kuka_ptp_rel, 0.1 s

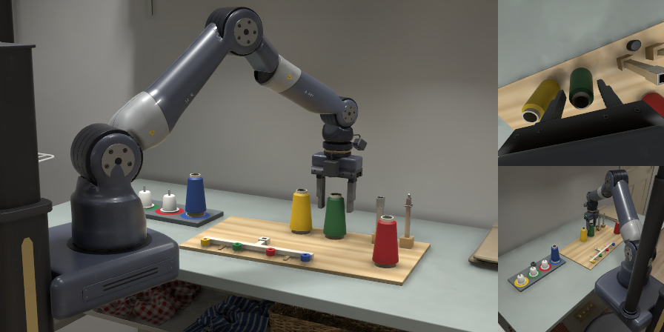R joints 16 56 63 0 62 -28, 603 -155 87, -1 0 -100, 21 -98 0, 63. Torso joints 462. Camera -758 -1106 544, 73 65 -21, 67 -74 0

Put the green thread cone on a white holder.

PTP_REL {A1 -0.07, A2 -0.03, A3 0.08, A4 -0.16, A5 -0.21, A6 -0.10}
GRIP(37.5)
